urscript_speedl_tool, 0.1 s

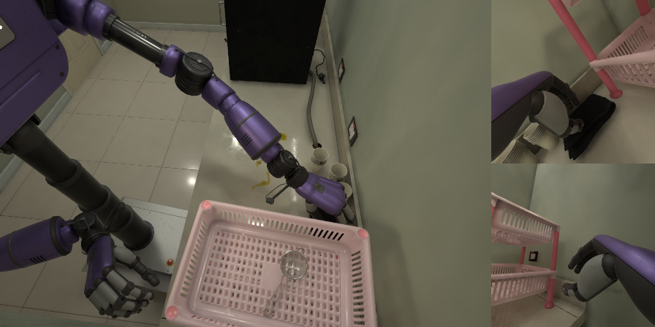R -323 868 101, 80 45 -40, 8 -74 -66, 50, tips 26 44 218, 37 120 220, 7 120 219, -22 121 213, -48 125 191. L 335 965 353, 34 92 -19, -80 39 45, 46, tips 26 -46 218, 42 -118 219, 11 -118 219, -17 -70 116, -37 -69 104. Camera 1031, -1 83 56, 100 1 0

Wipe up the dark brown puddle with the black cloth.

speedl(in_tool([0.000, 0.000, 0.000, 0.00, 0.00, 0.00]), a=5) # right
rq_move(180) # right
set_thumb([0.000, 0.000, 0.000]) # right
set_index([0.000, 0.000, 0.000]) # right
set_middle([0.000, 0.000, 0.000]) # right
set_ring([0.000, 0.000, 0.000]) # right
set_little([0.000, 0.000, 0.000]) # right
speedl(in_tool([0.000, 0.051, 0.038, -0.14, -0.04, -0.07]), a=5) # left
rq_move(185) # left
set_thumb([0.000, 0.000, 0.000]) # left
set_index([0.000, 0.000, 0.000]) # left
set_middle([0.000, 0.000, 0.000]) # left
set_ring([0.000, 0.000, 0.000]) # left
set_little([0.000, 0.000, 0.000]) # left
